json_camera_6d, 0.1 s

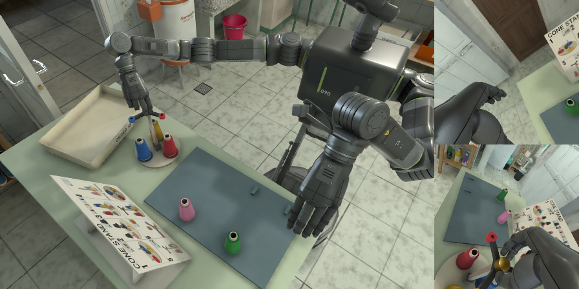R -252 -130 999, 2 63 78, 44 69 -57, 26, tips 15 27 124, 23 68 125, 7 67 126, -10 40 66, -21 39 59. L 189 130 612, 2 62 78, 56 -66 51, 96, tips 15 12 123, 21 -106 124, 4 -106 125, -13 -107 122, -28 -104 102. Camera 941, -1 -62 -78
{"right": {"position": [-0.252, -0.130, 0.999], "rotation": [0.897, -0.357, 0.262, 0.442, 0.693, -0.569], "gripper": 0.026, "thumb": [0.015, 0.027, 0.124], "index": [0.023, 0.068, 0.125], "middle": [0.007, 0.067, 0.126], "ring": [-0.010, 0.040, 0.066], "little": [-0.021, 0.039, 0.059]}, "left": {"position": [0.189, 0.130, 0.612], "rotation": [-0.830, -0.426, 0.359, 0.557, -0.655, 0.510], "gripper": 0.096, "thumb": [0.015, 0.012, 0.123], "index": [0.021, -0.106, 0.124], "middle": [0.004, -0.106, 0.125], "ring": [-0.013, -0.107, 0.122], "little": [-0.028, -0.104, 0.102]}}

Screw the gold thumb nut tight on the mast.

{"right": {"position": [-0.252, -0.131, 0.999], "rotation": [0.886, -0.374, 0.276, 0.464, 0.689, -0.557], "gripper": 0.017, "thumb": [0.015, 0.031, 0.124], "index": [0.023, 0.065, 0.125], "middle": [0.007, 0.061, 0.126], "ring": [-0.010, 0.040, 0.066], "little": [-0.021, 0.039, 0.059]}, "left": {"position": [0.190, 0.129, 0.612], "rotation": [-0.830, -0.427, 0.359, 0.557, -0.655, 0.510], "gripper": 0.096, "thumb": [0.015, 0.012, 0.123], "index": [0.021, -0.106, 0.124], "middle": [0.004, -0.106, 0.125], "ring": [-0.013, -0.107, 0.122], "little": [-0.028, -0.104, 0.102]}}
